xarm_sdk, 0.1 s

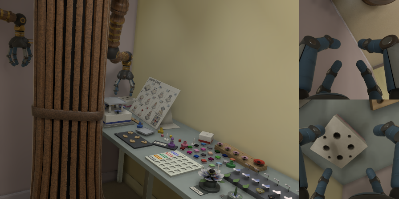R 683 -291 111, -1 1 -100, 75 66 0, 141, tips 0 -80 179, 80 0 179, 0 80 179, -80 0 179. L 374 415 322, 0 0 -100, -71 -71 0, 60, tips 0 40 179, 40 0 179, 0 -40 179, -39 0 179. Base. Camera -1753 -260 709, 96 -10 -25, -7 -99 10
right.set_servo_cartesian([682.6, -290.7, 111.4, -180.0, -0.6, 131.4])
right.set_gripper_position(611)
right.move_thumb(0.0, -80.2, 178.9)
right.move_index(80.3, 0.4, 179.1)
right.move_middle(0.1, 80.0, 178.6)
right.move_ring(-80.2, 0.3, 178.9)
left.set_servo_cartesian([373.6, 414.8, 322.5, 179.9, -0.1, -45.1])
left.set_gripper_position(262)
left.move_thumb(0.0, 40.2, 179.0)
left.move_index(39.7, 0.0, 178.8)
left.move_middle(0.0, -39.7, 178.5)
left.move_ring(-39.3, 0.0, 179.0)
base.move(0.0, 0.0, 0.0)

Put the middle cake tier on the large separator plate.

right.set_servo_cartesian([689.1, -316.6, 99.4, -179.9, -0.1, 133.7])
right.move_thumb(0.0, -80.1, 179.0)
right.move_index(80.0, 0.4, 179.1)
right.move_middle(0.1, 79.6, 178.6)
right.move_ring(-79.8, 0.3, 178.9)
left.set_servo_cartesian([373.3, 414.5, 322.5, 179.8, -0.1, -45.1])
left.set_gripper_position(263)
left.move_thumb(0.0, 40.1, 179.0)
left.move_index(39.4, 0.0, 178.9)
left.move_middle(0.0, -40.2, 178.8)
left.move_ring(-40.2, 0.0, 178.9)
base.move(-0.1, -0.1, 0.0)
